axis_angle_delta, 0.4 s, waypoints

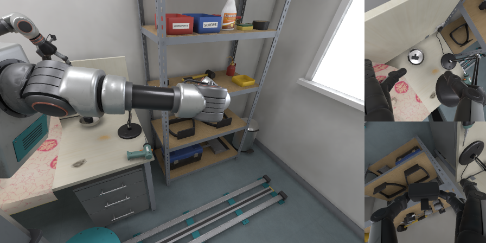R 555 -613 266, 49 26 -83, -8 96 26, 55, tips 0 -39 144, 23 78 145, 0 34 146, -23 78 145. L 673 117 465, 37 -20 -91, -25 -96 11, 80, tips 0 50 145, 23 -103 129, 0 -48 147, -23 -102 130. Base. Camera -296 -540 798, 80 -3 -60, -1 -100 3

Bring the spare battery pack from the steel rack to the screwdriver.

right position: 0.1 -0.1 -0.1; rotation: 0.64 0.76 0.15 0.1; gripper: 4.0; thumb: 0.0 3.2 -0.9; index: 0.0 0.0 0.0; middle: 0.0 -4.7 -2.0; ring: 0.0 0.0 0.0
left position: 0.1 -0.1 -0.1; rotation: 0.82 0.57 0.00 0.1; thumb: 0.0 0.0 0.0; index: 0.0 0.0 0.0; middle: 0.0 -0.1 0.0; ring: 0.0 -0.1 -0.1
base: -0.4 0.8 -0.2
